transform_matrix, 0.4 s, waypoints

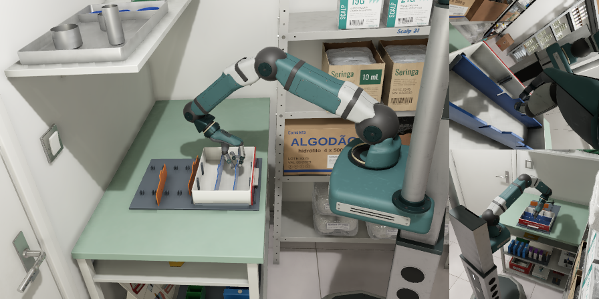R 515 -21 84, -19 20 -96, -96 -22 14, 2, tips 15 34 124, 16 59 125, 6 43 73. Base. Camera -49 1082 920, 41 -75 -53, -90 -43 -8
matrix: 0.184 -0.965 -0.189 0.515 -0.954 -0.221 0.202 -0.021 -0.237 0.143 -0.961 0.084; gripper: 0.002; thumb: 0.015 0.034 0.124; index: 0.016 0.059 0.125; middle: 0.006 0.043 0.073
base: 0.000 0.000 0.000

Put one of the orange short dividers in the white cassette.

matrix: 0.360 -0.925 -0.120 0.528 -0.866 -0.380 0.325 -0.018 -0.346 -0.013 -0.938 0.123; thumb: 0.016 0.034 0.124; middle: 0.006 0.043 0.074
